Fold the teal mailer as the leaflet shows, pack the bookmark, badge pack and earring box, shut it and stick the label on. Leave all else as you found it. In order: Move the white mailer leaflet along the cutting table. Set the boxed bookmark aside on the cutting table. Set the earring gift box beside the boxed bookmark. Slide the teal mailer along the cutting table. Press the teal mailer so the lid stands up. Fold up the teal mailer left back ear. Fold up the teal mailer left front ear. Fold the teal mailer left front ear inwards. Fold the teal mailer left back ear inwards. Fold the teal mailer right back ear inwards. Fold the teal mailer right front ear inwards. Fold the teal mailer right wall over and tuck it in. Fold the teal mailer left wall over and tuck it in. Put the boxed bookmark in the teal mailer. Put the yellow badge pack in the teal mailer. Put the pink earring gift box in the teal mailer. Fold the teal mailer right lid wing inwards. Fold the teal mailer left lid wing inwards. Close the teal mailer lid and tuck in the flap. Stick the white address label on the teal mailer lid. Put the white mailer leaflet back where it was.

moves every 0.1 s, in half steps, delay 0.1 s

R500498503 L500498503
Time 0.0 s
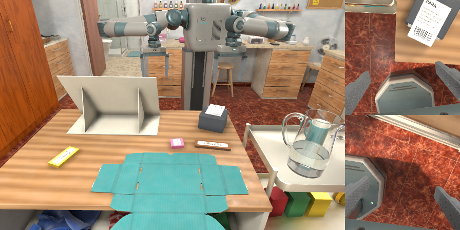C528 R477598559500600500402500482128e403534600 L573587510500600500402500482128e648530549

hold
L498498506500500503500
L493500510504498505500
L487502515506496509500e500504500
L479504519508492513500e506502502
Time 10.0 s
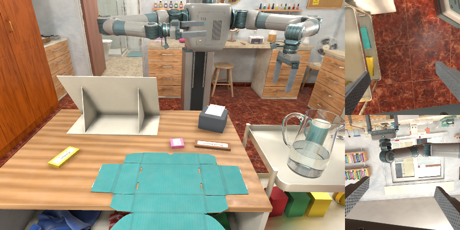C528 R544526537599493491507470595128e406529591 L645596513500600500497500600128e700526579

R465514365590548482500e503488490
R459534370592546486500e504488488
R455552382594546487500
R450568396593544489500
R450582413594544490500e506482485
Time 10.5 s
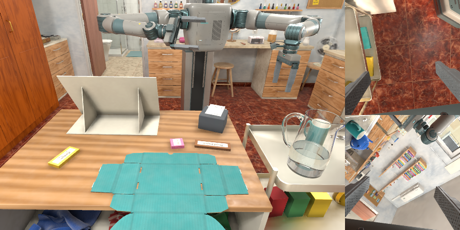C528 R536532509589501455526417549128e407526589 L645596513500600500497500600128e700526579

R452592430595542493500e507484480
R460602450595540496500e512484474 Le498500496
R464606471596536501500e517478467 Le498500496
R472604491595534506500e518474461
R481598513592532510500e524472453
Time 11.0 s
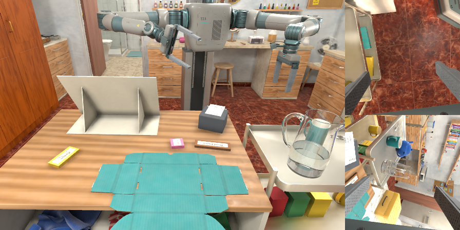C528 R526552495574535443526406476128e408522585 L645596513500600500497500600128e700526579

R487588531588528515500e528464449
R492576548582524521500e534462443
R493558560577520524500e538460441
R493544570570516527500e539460444
R490530577566514529500e539460447
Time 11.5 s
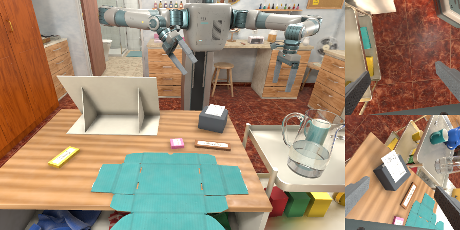C528 R524570503558573464526442422128e414516576 L645596513500600500497500600128e700525579

R488518583560512530500e538460451
R484506585557510530500e543458452
R482496589553508532500e543456455
R479484586551506532500
R477476585546504532500
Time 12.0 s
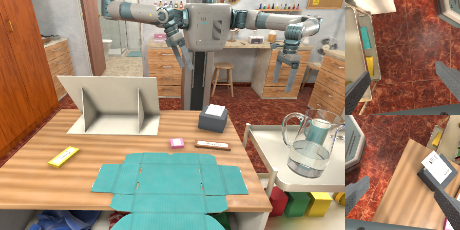C528 R521573520538593497526486404128e421507567 L645596513500600500497500600128e700525579

R475468581543502532500
R474464575539502531500
R473460570536502529500
R474456565533500529500e532462477
R475456561530500527500e534464478
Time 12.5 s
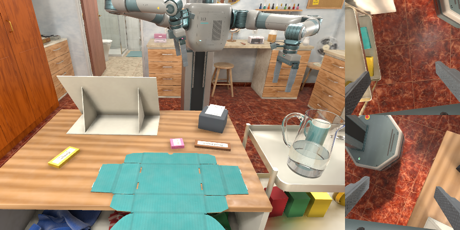C528 R515566536517596524523520405128e428500561 L645596513500600500497500600128e700525579

R477454555527498525500e531464481
R477456548522498524500
R479458542519498521500
R481462536517498517500
R485466531515498516500
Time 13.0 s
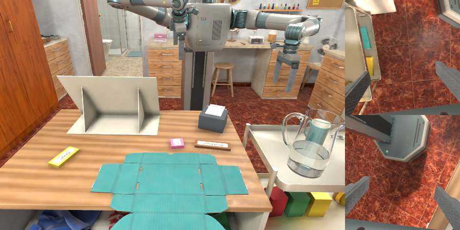C528 R510557546500591541518540410128e434492558 L645596513500600500497500600128e700525579

R487472525512498514500 L500498503
R490478520509498512500
R494482515507500508500
hold
hold
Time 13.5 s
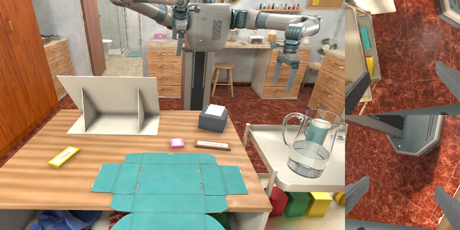C528 R508552550492588548515548414128e437489556 L645596513500600500497500600128e700525579

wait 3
R500498503
R499496504
hold
hold
R500498503
hold
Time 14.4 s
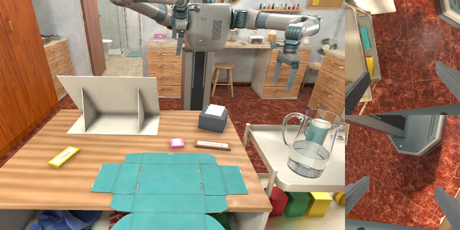C528 R507552551492587548515549414128e437489557 L645596513500600500497500600128e700525579

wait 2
B504495498
B509488495
B516479492
B522472490
R494502498 B528465487
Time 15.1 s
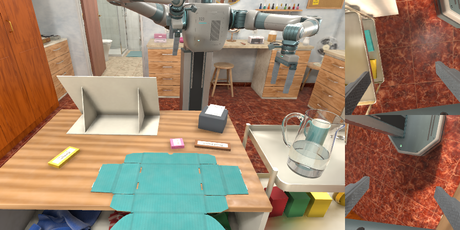C528 R503551548492587548513549414128e432489554 L640596508500600499498501600128e695525573

B532458484
B535453482
B538449481
B541447480
B542445479
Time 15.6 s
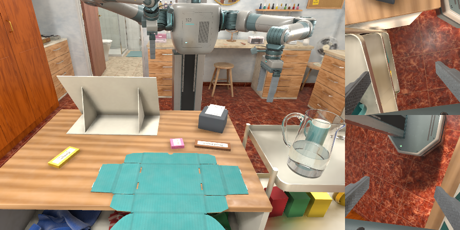C528 R473551528496587549508549413128e406489541 L608596480500600500505500600128e670525544

B542444479
B541445480
B540448480
B537451481
B534456483
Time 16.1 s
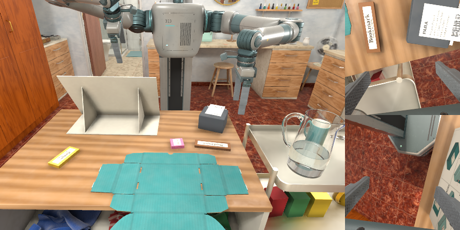C528 R438552509500587549501549413128e373489527 L568596450500600500513500599128e636525510

B529462486
B525468488
B519475490
B513483493
B506492497
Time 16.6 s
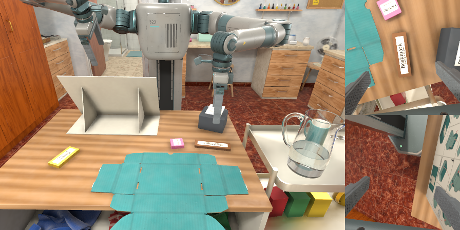C528 R416552498502587549497549413128e349489519 L544596434500600500517500599128e612525489

L505498504
hold
hold
hold
hold
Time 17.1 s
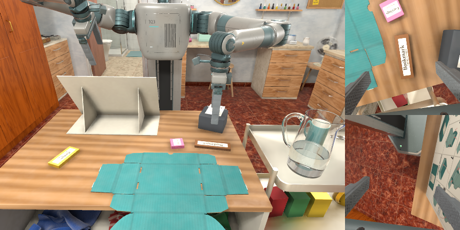C528 R416551498502587549497549413128e347489518 L543596433500600500517500599128e609525486

hold
hold
hold
R517506473500500500466
R530514443500500500460
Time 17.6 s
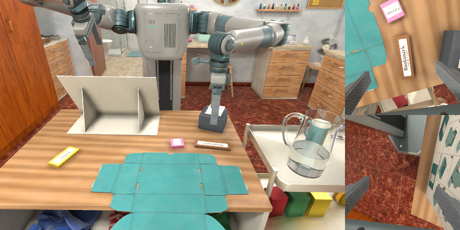C528 R415552498502587549497549413128e347489518 L543596433500600500517500598128e609525486

R542520419500500500460
R545522412500500500460e565502426
R549524407499498502460e573500425
R552524402497498500486
R558528391
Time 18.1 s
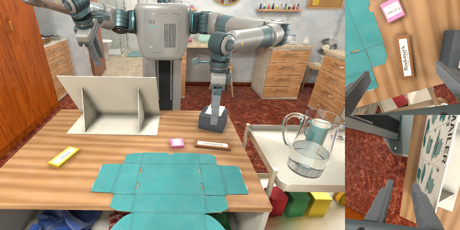C528 R424556480501587549497549413034e358489505 L543596433500600500517500598128e609525486

R559528387
R543522418e575516439
R523512455
hold
hold
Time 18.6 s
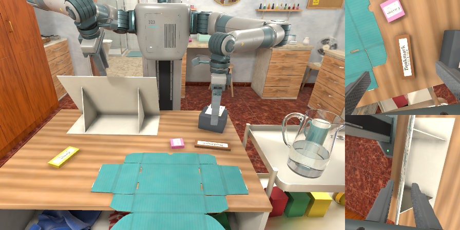C528 R433561463501587549498549413034e373492492 L543596433500600500517500598128e609525486

hold
hold
hold
hold
hold
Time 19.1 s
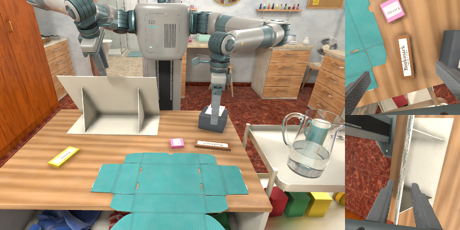C528 R433561462501587548498548413034e374492492 L543596433500600500517500599128e609525486

hold
R499528519500500500497
R499558534
R500576544
R501570543e486532499
R502564538
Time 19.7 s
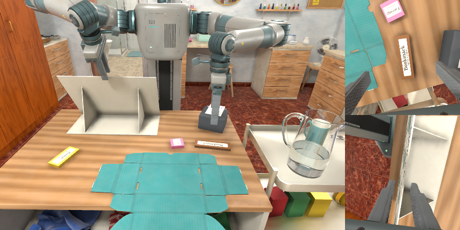C528 R433568467501587549498549413031e371496492 L543596433500600500517500598128e609525486

R501556536
R501540526
R499520514500500500500
hold
R500500503500500500469
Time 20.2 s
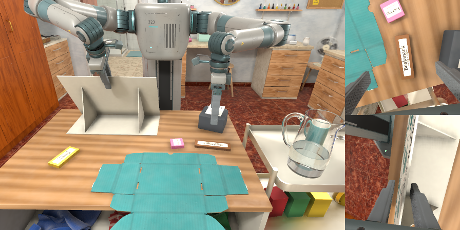C528 R433579473501587549498549413031e368500493 L543596433500600500517500599128e609525486

hold
hold
hold
hold
hold
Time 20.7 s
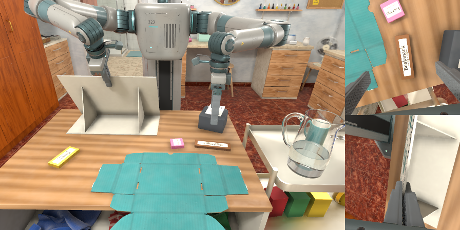C528 R433579473501587549498549413003e368501492 L543596433500600500517500598128e609525486

R500482503
R496468502497502500500
R466450505500516500500
R432444507500530500500e441482553
R403448510501544498500e416488577
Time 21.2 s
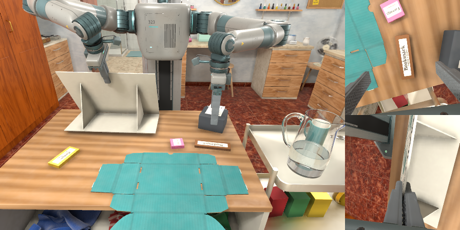C528 R431574473503588548494548413003e367499494 L543596433500600500517500598128e609525486

R390458511500548500500e413496585
R387474511500550500500e416506587
R388486510502550501500e423512587
R388494510502550501500
R390496511502550501500
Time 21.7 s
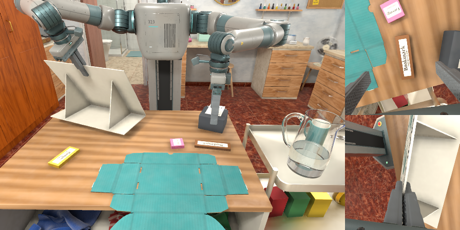C528 R410568474518588544467548419003e348498513 L542596433500600500517500598128e609525486

R389496513500550500500
R388496514500550500500
R388496514501550498500e451524586
R391498514501550498500
R392498512500550500500
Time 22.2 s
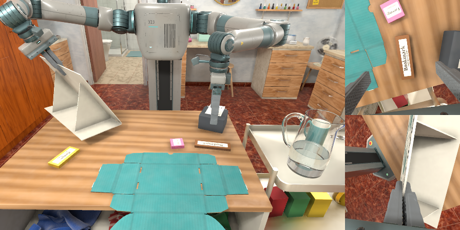C528 R384568476535587534437549439003e334504533 L542596433500600500517500598128e609525486

R392504512502550501500
R393518513502550501500
R398532514500548500500
R414542511500540500500
R436540510500530500500
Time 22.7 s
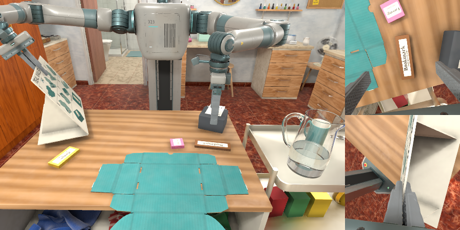C528 R361572478545588519419548466003e326511550 L542596433500600500517500599128e609525486

R465534507
R486528505
R499516502
R502508501500500500527
hold
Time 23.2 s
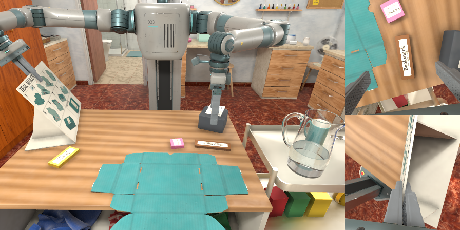C528 R354579479546587514416549474003e325516555 L542596433500600500517500599128e609525486

hold
hold
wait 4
R505496504
hold
hold
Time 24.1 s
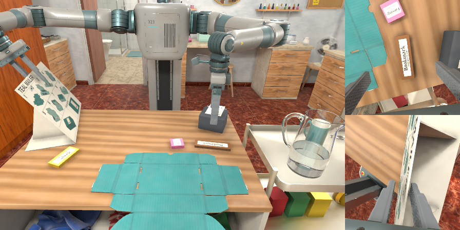C528 R354579479546587514416548474030e325516555 L542596433500600500517500598128e609525486

hold
hold
R488472499 L505528504500500500497
R475446494e505480486 L506556505
R464426491e507470480 L510580507500500500497
R468418486 L511586506
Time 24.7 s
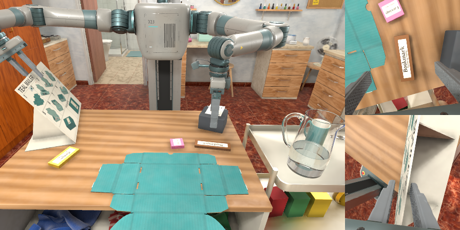C528 R352574479547587514416549474030e325515555 L543601433500600500517500598122e609527486

R493410470 L510588507500500500497
R522402449 L510586507
R559412430 L508586506499500502497
R588432418499502502500 L509584504
R604464410494506505500e535458426 L506580505499500502497e492540501
